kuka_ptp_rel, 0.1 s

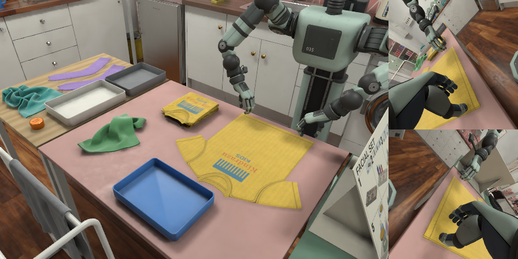R joints 124 -9 -27 105 -64 -6 -64, 462 -148 852, 0 0 -100, 27 96 0, 36, tips 13 15 104, 17 63 105, 3 64 105, -10 64 102. L joints 119 41 38 109 17 -18 -94, 463 134 852, -1 0 -100, -25 97 1, 36, tips 12 -15 104, 17 -63 105, 4 -64 105, -10 -64 102. Torso joints 682. Base. Camera 1447 357 1534, -63 -50 -59, -62 78 0

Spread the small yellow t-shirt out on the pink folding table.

R: PTP_REL {A1 -0.51, A2 0.06, A3 0.10, A4 0.10, A5 0.17, A6 0.45, A7 -0.42}
L: PTP_REL {A1 -0.60, A2 -0.18, A3 -0.11, A4 -0.17, A5 -0.37, A6 0.36, A7 -0.20}
L: GRIP(36.4)
